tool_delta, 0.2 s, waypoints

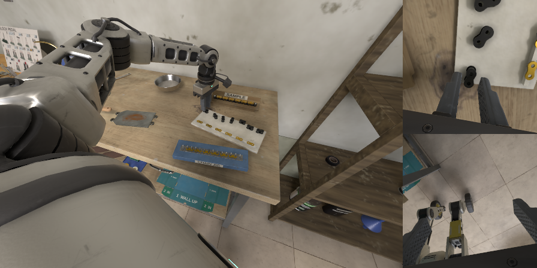R 426 192 6, 0 100 0, 78 0 -63, 110. L 20 388 522, 0 100 0, -63 0 -77, 23. Base. Head 39 48. Camera 427, 0 74 67, 100 0 0

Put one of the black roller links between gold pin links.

R500499500 L500500514500500500500 B500500500
